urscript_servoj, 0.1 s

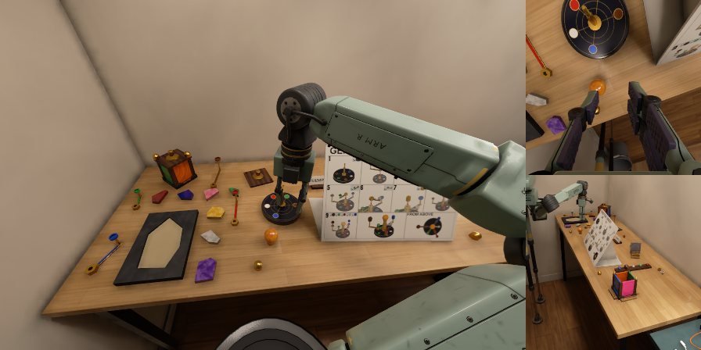R joints 74 114 -64 121 -56 98 68, 570 -30 171, -1 -1 -100, -21 -98 1, 40. Torso joints 592. Base. Camera 242 9 514, 78 8 -62, 10 -99 0
servoj([1.2922, 1.9885, -1.1195, 2.1175, -0.9776, 1.7106, 1.1785])
rq_move(170)
set_torso([0.592])
set_base([0.000, 0.000, 0.0000])

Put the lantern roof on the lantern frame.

servoj([1.1153, 1.9964, -1.1905, 2.0319, -1.0238, 1.6947, 1.3886])
